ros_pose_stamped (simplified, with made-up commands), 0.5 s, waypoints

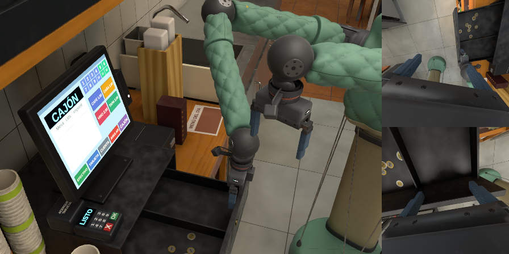R 806 -204 115, 2 -5 -100, -91 -40 0, 110. L 911 -38 481, 0 0 -100, 0 -100 0, 110. Camera 1538 278 1035, -59 -54 -60, -67 74 -1
right_pose: {position: {x: 0.8061, y: -0.2042, z: 0.1154}, orientation: {x: 0.838, y: -0.545, z: 0.023, w: 0.015}}
right_gripper: {position: 0.1100}
left_pose: {position: {x: 0.9114, y: -0.0378, z: 0.4813}, orientation: {x: -1.000, y: 0.000, z: 0.001, w: 0.001}}
left_gripper: {position: 0.1100}

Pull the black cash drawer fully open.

right_pose: {position: {x: 0.8068, y: -0.2047, z: 0.1412}, orientation: {x: 0.839, y: -0.544, z: 0.023, w: 0.015}}
left_pose: {position: {x: 0.9111, y: -0.0356, z: 0.4816}, orientation: {x: -1.000, y: -0.001, z: 0.001, w: 0.001}}
